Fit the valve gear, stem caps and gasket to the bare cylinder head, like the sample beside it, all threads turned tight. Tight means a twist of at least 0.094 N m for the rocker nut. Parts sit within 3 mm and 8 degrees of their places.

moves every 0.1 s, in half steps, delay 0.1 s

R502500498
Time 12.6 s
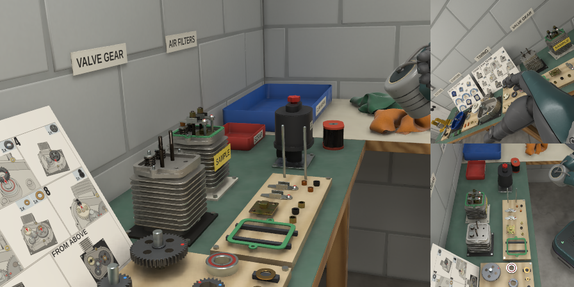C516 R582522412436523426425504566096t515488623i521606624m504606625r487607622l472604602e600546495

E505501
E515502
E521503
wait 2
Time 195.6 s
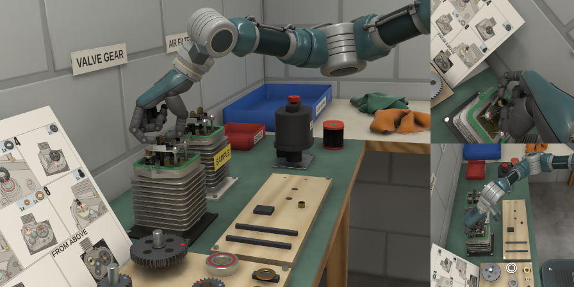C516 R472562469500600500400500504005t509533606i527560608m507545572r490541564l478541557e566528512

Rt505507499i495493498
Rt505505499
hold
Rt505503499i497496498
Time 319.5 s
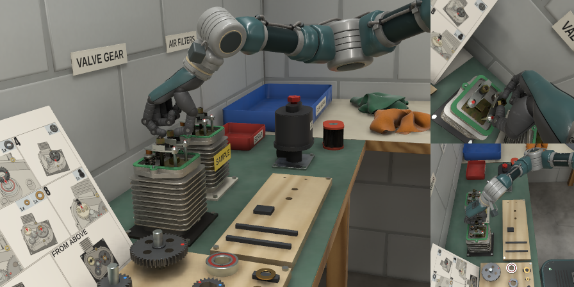C516 R476562479500600500403500525007t519532605i518562607m507545572r490541564l478540558e571526516

Rt499499501m500499502r500500501
hold
Rt499503501i500496500r500500501l501499501
Rt499505500
Ri500495500
Rt500498500i501495500
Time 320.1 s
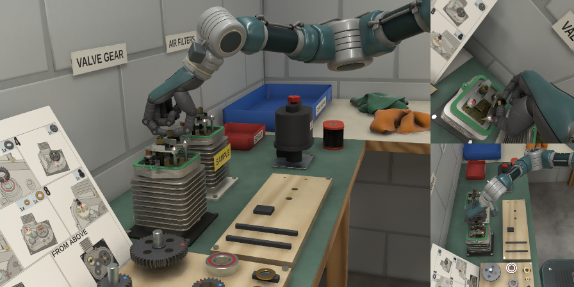C516 R476562479500600500403500525004t518533607i518560608m507544574r490541566l479539559e571526516

Rt500499499i500499499
Rt501502498i501498498m500500498r500500499l500501499
Rt500504498i500498498m500500497r500500497l501500497
Rt500504498m500500497
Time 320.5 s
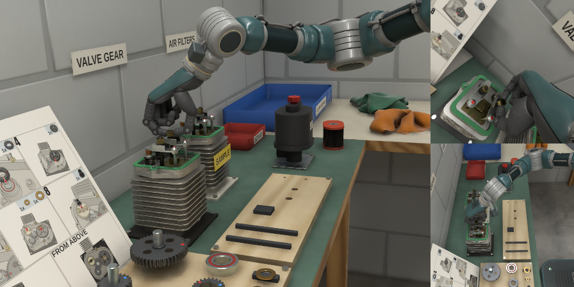C516 R476562479500600500403500525003t518533606i519558607m507544573r490541565l479539559e571526516

Rt500504499i500497499m500500497r500500497l501500497
Rm500500497r500500497l500500497
Rm500500497
Ri501496499m500500497r499500497l500501498
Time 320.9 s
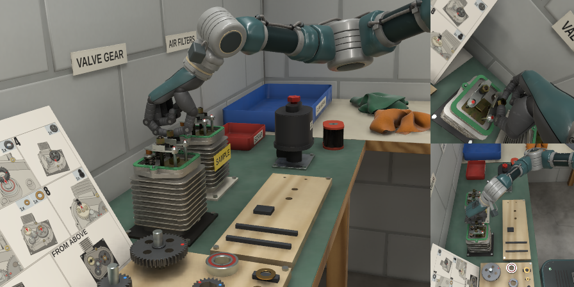C516 R476562479500600500403500525002t517534606i518558607m507544569r491540562l479539555e571526516

hold
Rm500500497r500501498l500501499
hold
hold
Rm500501499r499501499l500501499
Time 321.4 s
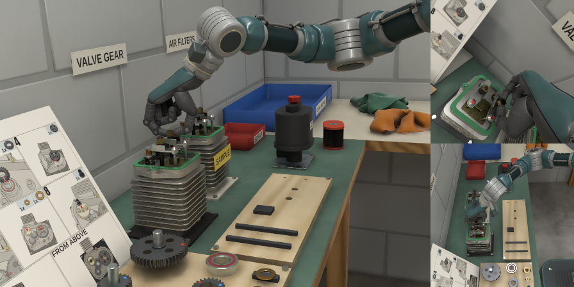C516 R476562479500600500403500525002t517534606i519558608m507544565r490541559l479540553e571526516

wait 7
R502498496i500497499m500500501r500500501l500500501
Rt500499500i500503500m500500502r500500502
Rt500498500i501505500m500500503l500499502
Rt497498500i504504500m500500503r500499502l501499502
Rt493500500i507500500r500499502
Rt490501500i508497500m500500502r500500502l501500502
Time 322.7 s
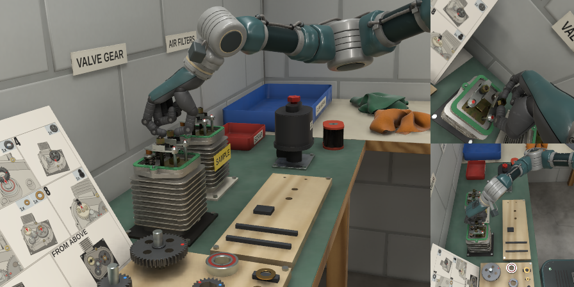C516 R476562479500600500403500525006t517532606i520562608m507545567r490542560l478540554e571526516

Rt492502500i506496500r500500502
Rt497503500i502496500m500500502
Rt502506499i498494499r500500501l500500501
Rt505507499i496493498r500500501
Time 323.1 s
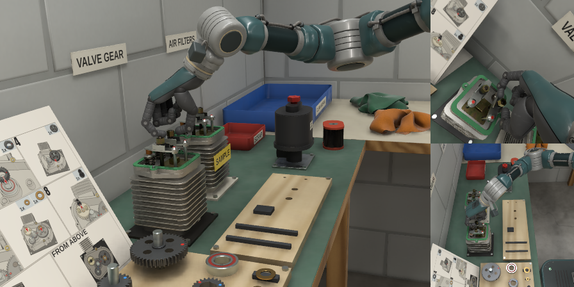C516 R476562479500600500403500525003t507534606i528558608m507545569r490541562l479540556e571526516

Rt505505499i496494498
hold
Rt505503499m500500501r500500501
Rt505503498i496496497
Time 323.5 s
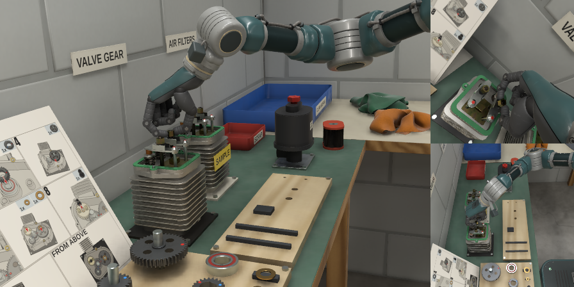C516 R476562479500600500403500525000t510537607i526556608m507545570r490541563l478540557e571526516

Rt506503498
Rt506503498i496496497l500500501
Rt506503497i496496497
hold
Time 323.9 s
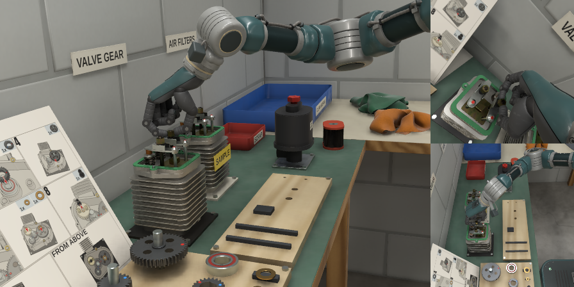C516 R476562479500600500403500525001t514535607i523557609m507545571r490541564l478540557e571526516

Rt505504497l501500500
Rt502499500i499500500
Rt502498500i499503500
R502498496t501497500i499504500
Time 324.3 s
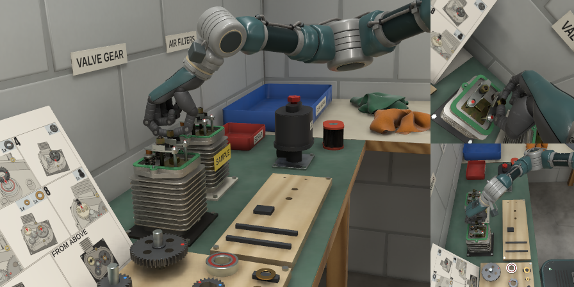C516 R476562479500600500403500525002t518534606i519558608m507545571r490541564l479540558e571526516

Rt499498499i501503499
Rt494500500i505501500
Rt490501500i509498500
Rt490502500i509496500
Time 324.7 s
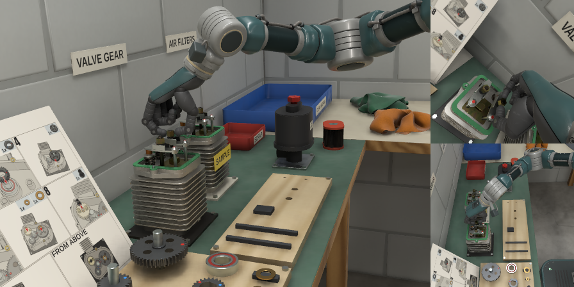C516 R477562479500600500403500525007t517531606i520562608m507545571r490541564l479540558e571526516

Rt494503500i505496499
Rt499505500i500495499
Rt503507499i496493498
Rt505507498i496493498
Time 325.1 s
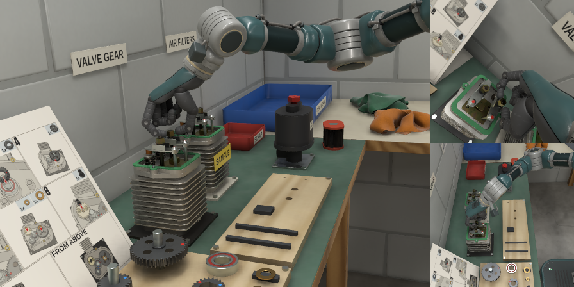C516 R477562479500600500403500525001t508535606i528557608m507545571r490541564l479540558e571526516

Rt505504499i496495498
hold
Rt505502499i496496498
Rt505502498i496496497
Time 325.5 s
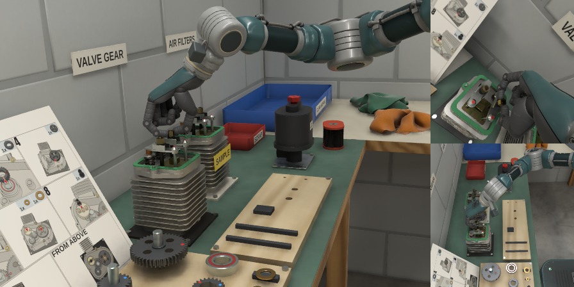C516 R476562479500600500403500525000t511537607i526556608m507545571r490541564l479540558e571526516

Rt506503498i496496497
Rt506503498i496496497
Rt505504498i496496498
Rt505504498
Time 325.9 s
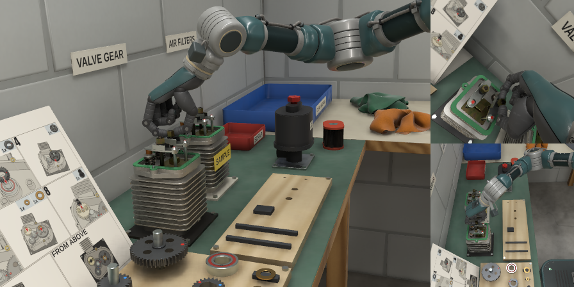C516 R476562479500600500403500525001t514535607i523557608m507545571r490541564l479540558e571526516

hold
Rt501499499i499501499
Rt501497499i500504499
Rt500497499
